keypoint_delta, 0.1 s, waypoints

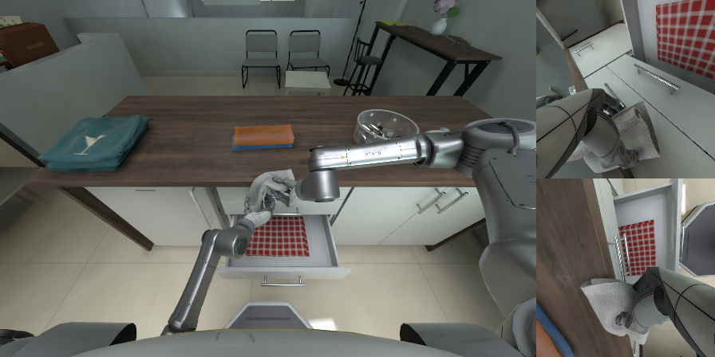R 31 514 426, -68 22 70, 16 98 -16, 4, tips 16 37 135, 25 57 136, 3 56 137, -11 53 132. L -45 610 413, -20 20 96, -96 -23 -15, 56, tips 13 -14 134, 25 -85 135, 6 -86 135, -11 -86 131. Base. Head 0 49. Camera 1378, 0 75 66, 100 0 0

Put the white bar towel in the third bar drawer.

R501500501500504497498496498t506545477i495475487m503484491r500498499 L500500500507502502492498499t501496500i500505500m500505500r500505500 B500500500 E504498
